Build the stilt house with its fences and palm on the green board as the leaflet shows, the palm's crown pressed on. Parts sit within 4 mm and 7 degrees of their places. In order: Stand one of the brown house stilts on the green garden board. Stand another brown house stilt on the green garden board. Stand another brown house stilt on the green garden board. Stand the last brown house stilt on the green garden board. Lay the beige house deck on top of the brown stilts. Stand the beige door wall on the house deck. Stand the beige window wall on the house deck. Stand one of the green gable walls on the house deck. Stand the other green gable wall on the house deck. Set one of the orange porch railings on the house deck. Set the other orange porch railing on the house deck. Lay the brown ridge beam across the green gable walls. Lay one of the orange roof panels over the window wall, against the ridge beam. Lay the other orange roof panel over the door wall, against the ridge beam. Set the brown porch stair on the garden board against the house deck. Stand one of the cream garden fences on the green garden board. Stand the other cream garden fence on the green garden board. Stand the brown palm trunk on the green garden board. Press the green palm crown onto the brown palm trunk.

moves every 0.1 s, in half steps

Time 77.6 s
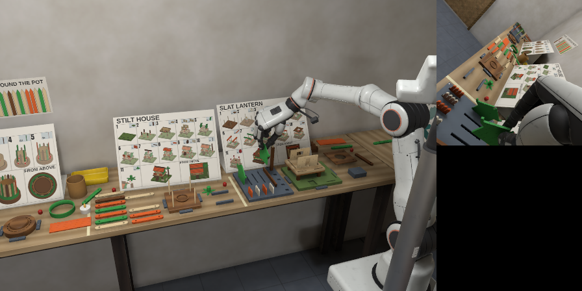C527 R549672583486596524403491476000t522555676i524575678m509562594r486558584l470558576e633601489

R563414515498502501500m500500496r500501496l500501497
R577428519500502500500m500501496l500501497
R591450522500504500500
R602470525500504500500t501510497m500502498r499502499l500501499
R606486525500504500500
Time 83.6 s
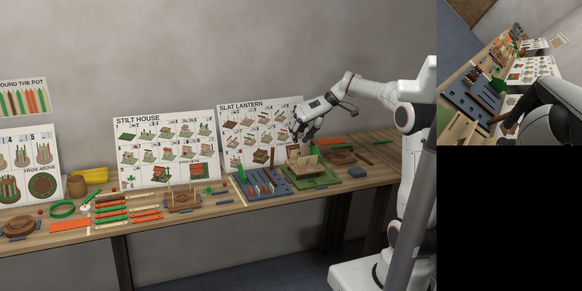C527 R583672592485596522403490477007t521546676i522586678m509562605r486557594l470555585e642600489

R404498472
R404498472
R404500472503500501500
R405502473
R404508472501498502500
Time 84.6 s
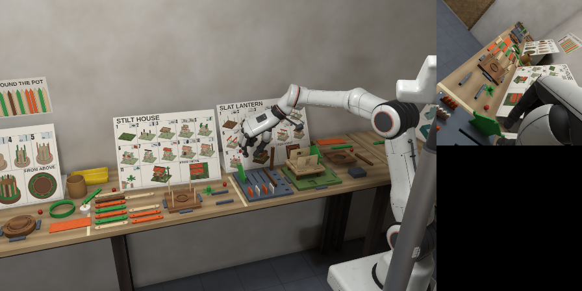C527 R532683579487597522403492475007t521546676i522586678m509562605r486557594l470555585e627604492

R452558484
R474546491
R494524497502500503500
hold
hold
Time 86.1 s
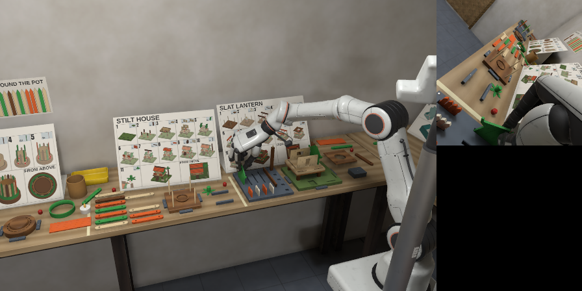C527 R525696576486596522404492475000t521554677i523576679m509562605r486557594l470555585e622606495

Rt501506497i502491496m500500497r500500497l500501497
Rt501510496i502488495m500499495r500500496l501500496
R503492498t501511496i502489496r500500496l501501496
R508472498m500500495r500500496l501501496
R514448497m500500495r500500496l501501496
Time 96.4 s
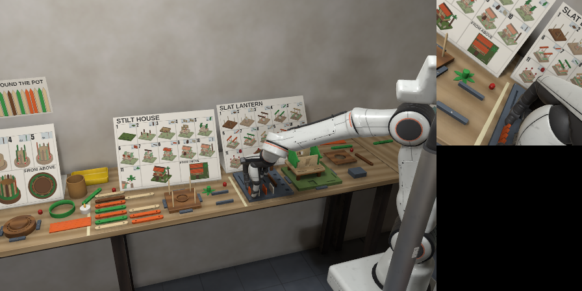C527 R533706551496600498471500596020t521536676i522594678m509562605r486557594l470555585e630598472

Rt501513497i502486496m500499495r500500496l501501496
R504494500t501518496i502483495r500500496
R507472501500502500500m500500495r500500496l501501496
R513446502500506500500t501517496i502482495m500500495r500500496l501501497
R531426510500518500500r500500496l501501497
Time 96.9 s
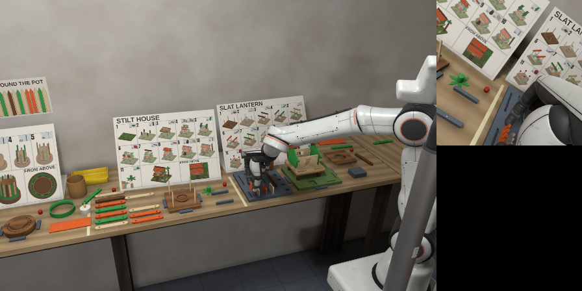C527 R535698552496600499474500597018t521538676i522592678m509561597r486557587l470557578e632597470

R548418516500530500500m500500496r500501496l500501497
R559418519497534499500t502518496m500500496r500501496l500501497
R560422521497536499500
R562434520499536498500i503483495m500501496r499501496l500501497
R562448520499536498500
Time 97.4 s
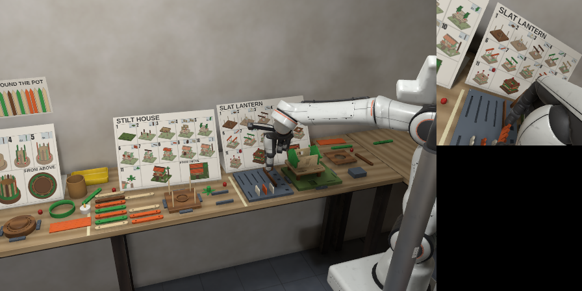C527 R551678557494600499507501600018t521538676i522592678m509562592r486558582l470559574e640596466

R559464519499536498500
R560476521499536498500m500502498r500502498l500501499
R560486521498536497500
R562492520498536497500
R563496522499538498500
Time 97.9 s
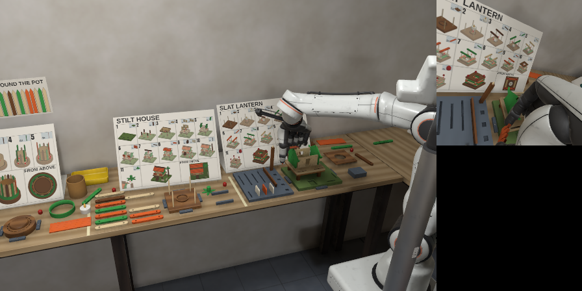C527 R567673563494600500540502592019t521538676i522592678m509564589r486560579l469560572e642596465

R560498521499536498500
R562500520499536498500
R560502521499536498500
R563506522499538498500
R560510521499536498500
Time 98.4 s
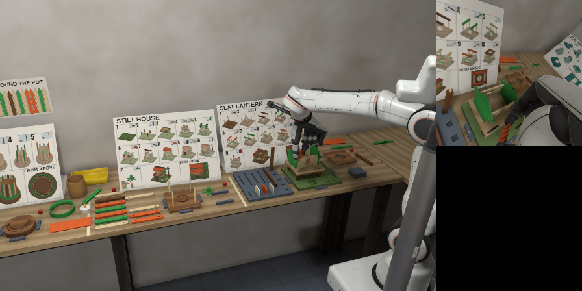C527 R583674568494600501569503572019t521538676i522592678m509564589r486560579l469560572e641596467

R562516520499536498500
R562524520501536497500
R560532521502536499500
R560540521500536500500
R562546520499536498500
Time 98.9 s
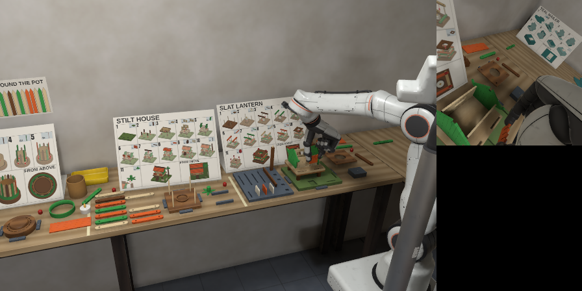C527 R600682574494600503589504545019t521538676i522592678m509564589r486560579l469560572e638597471

R556546519499534498500
R538540522500526500500
R519530526502514499500
R508518518501506497500
R504508507
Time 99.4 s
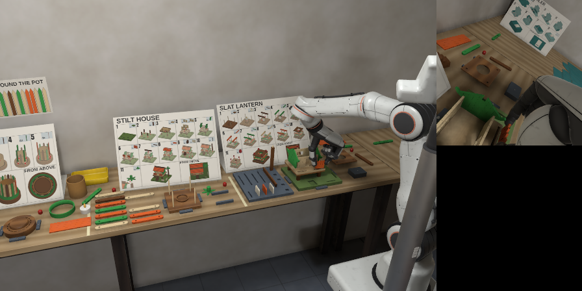C527 R607691580495600504595503530019t521538676i522592678m509564589r486560579l469560572e635598479

hold
hold
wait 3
R501500497
hold
hold
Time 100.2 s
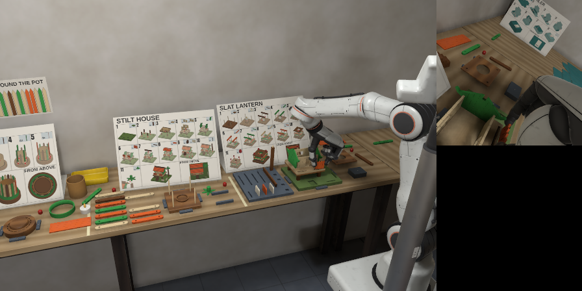C527 R607691579495600504595503530019t521538676i522592678m509564589r486560579l469560572e635598479

hold
R497498504501502497500
R495498507503502494500
R496500509504502491500
R497500506502502492500
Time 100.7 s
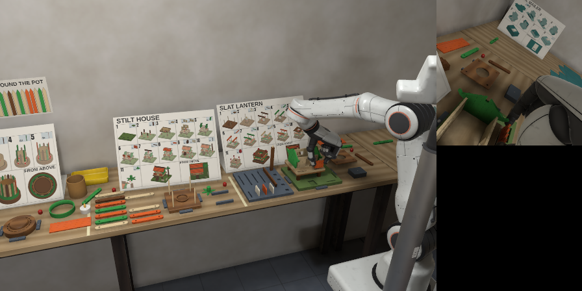C527 R606691581501600506596498528019t521538676i522592678m509564589r486560579l469560572e633599481

R499500503
R503504501
R502512499
R501518497
R502512499
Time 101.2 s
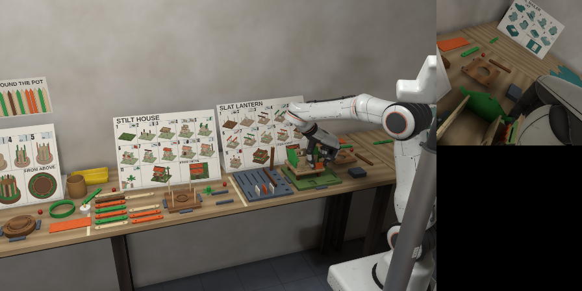C527 R606694581502600506596497528019t521538676i522592678m509564589r486560579l469560572e631600483

R502504499
hold
hold
Rt501514497i501487497r500501500
Rt500505499i500496499
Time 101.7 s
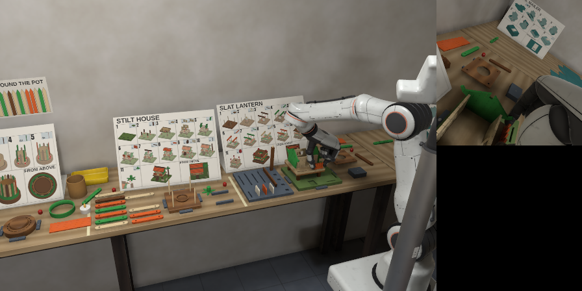C527 R606694581502600506596497528019t521538676i522592678m509564589r486560580l469560572e631600483

Rt500499500i500501500r500499500
Rt500499500i501501500r500499500
Rt500498500i500501500
Rt500498500i500502500
Rt500495500i500506500m500499503r500500502l500499502
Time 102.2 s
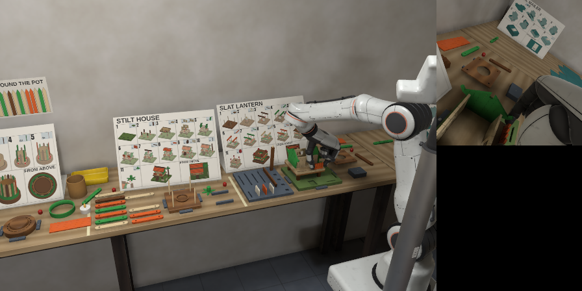C527 R606694581502600506596497528024t521535676i522595678m509564589r486560580l469560572e631600483

Rt500491500i500511500m500499508r500497504l500500504
Rt500493500m500499508r500498508l500498505
Rm500500509r500499506l501497508
Rm500499508r500500504
Rm500499507r500500503l501500503
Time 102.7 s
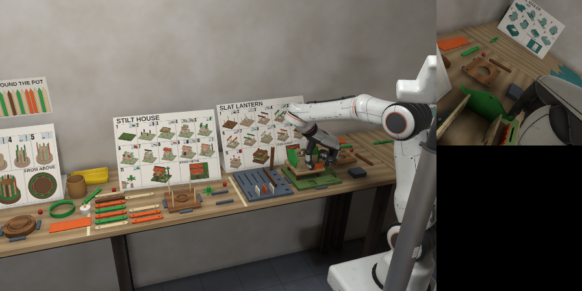C527 R606694581502600506596497528036t521527676i522605678m509562603r486557588l469556582e631600483

Rr500500503l501500502
Rr500500503l500500502
R501494497500498500500r499500503
R501476486500496500500r499500503l500499501
R499462470500492500500l501499501
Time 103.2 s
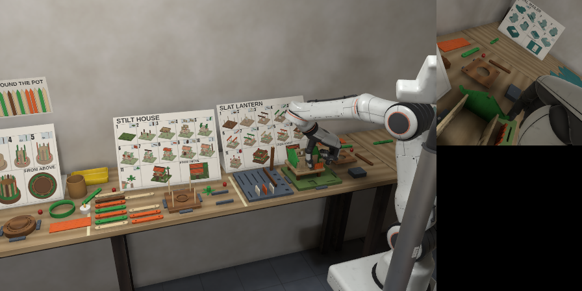C527 R606691580501600506595497530036t521527676i522605678m509562605r486557593l469556584e632599481

R486466462500482500500r500500501
R470478459500470500500
R463484459500464500500
R464486461498464501500
R462488464498466501500
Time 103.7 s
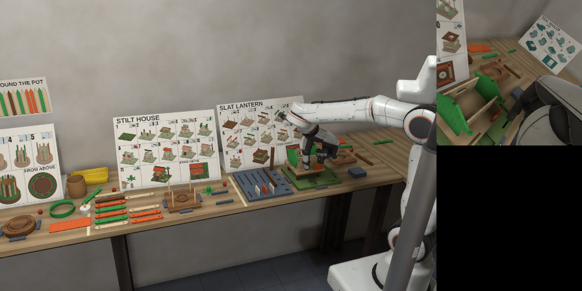C527 R597686569500600506582497557036t521527676i522605678m509562605r486557594l470555585e639596469

R459490468498466501500
R458492471499464503500
R458494475499464503500
R458496478499464503500
R457498481498466501500
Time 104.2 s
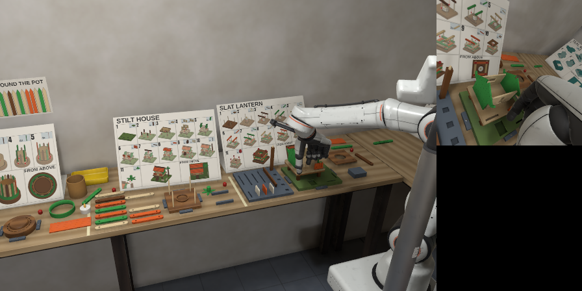C527 R584685562498600505558497581036t521527676i522605678m509562605r486557594l470555585e645596463

R455498482498466501500
R456498483499464503500
R456500483499464503500
R456502483499464503500
R454504484499466503500
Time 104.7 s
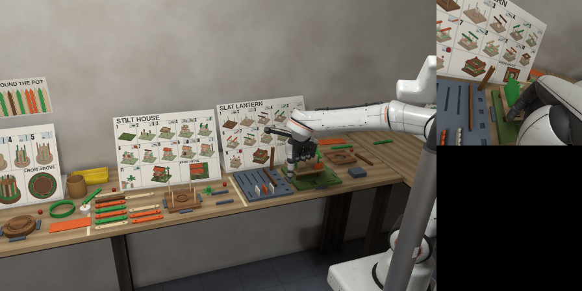C527 R571685557497600503528498596036t521527676i522605678m509562605r486557594l470555585e648596460

R455506486499466503500
R455514489498464501500
R452520493498464501500
R452528497499466503500
R450536501499464503500
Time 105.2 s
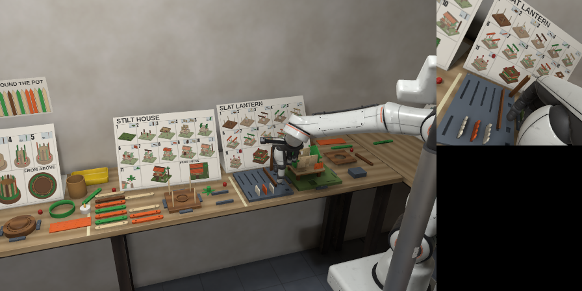C527 R558691555497600500494500600036t521527676i522605678m509562605r486557594l470555585e646596462

R449542503499464503500
R453542506499468503500
R466544505499476503500
R479540503500486504500
R492524502500492504500
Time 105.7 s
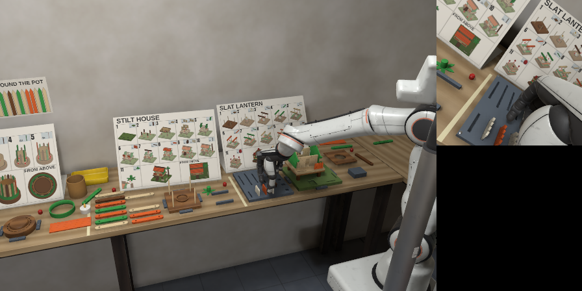C527 R547703555497600498471501596036t521527676i522605678m509562605r486557594l470555585e639596467

hold
R503498501
hold
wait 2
R503500501
hold
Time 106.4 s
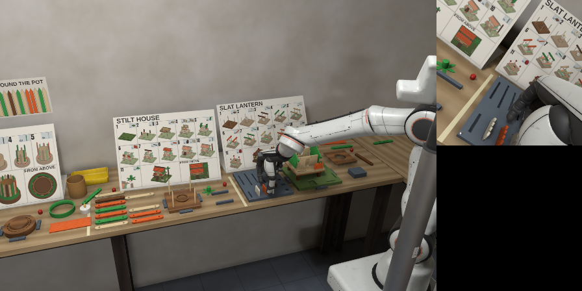C527 R547703556496600498470500596036t521527676i522605678m509562605r486557594l470555585e639596468

R503498501
R503498501
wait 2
R502510499t500505500i499496500
R502520499
R502514499t500505500i500496500
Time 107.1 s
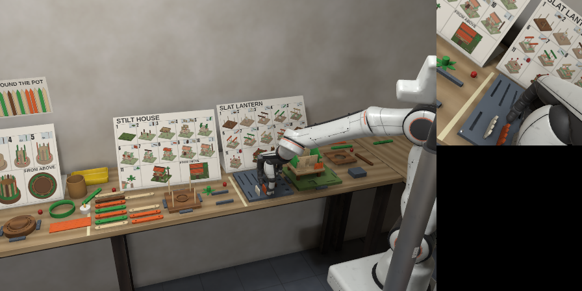C527 R548706556496600498470501596030t521531676i521602678m509562605r486557594l470555585e638597468

R502502499t500504500i500495500
hold
Rt500503500i500495500
Rt500503500i500495500
Rt500503500i500495500
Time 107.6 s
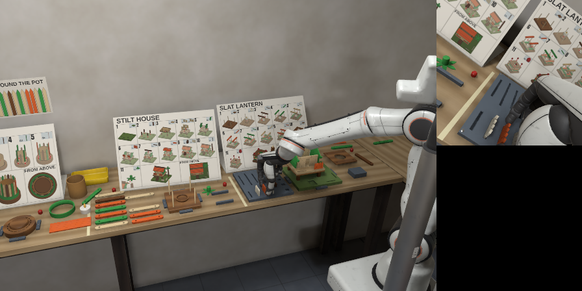C527 R548706556496600498471500596022t521536676i522596678m509562605r486557594l470555585e638597468

Rt500504500i500495500
Rt500504500i500495500
Rt500501500i500499500
Rt501507499i501492498m500500498r500500498l500500498
R502496499t501514497i502486496m500499495r500500496l501500496
R504474500500504500500t501518495i502481494r500500496
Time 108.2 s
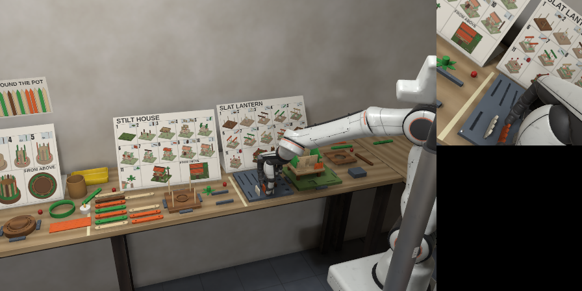C527 R548705556496600498471501596018t522538677i522593678m509562602r486557591l470555582e638597468

R508448502500508500500m500500495r500500496l501501496
R519434505500518500500t501519495i502481495m500500495r500500496l501501496
R531434510500530500500i503482495r500501496
R535436513500534500500m500500496r500501496l500501497
R535440513499536498500m500500496r500501496l500501497
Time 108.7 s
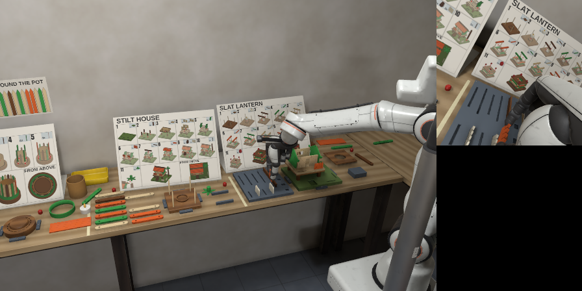C527 R554688558494600500494500600017t521538676i522592678m510562595r486557585l470557577e643596464

R534452511499536498500
R534464511499536498500m500501496r500501497l500501497
R535474513499536498500
R534482515499536498500m500501497r499502498l500501498
R533488514499536498500t502519495m500502498r499502498l500501499
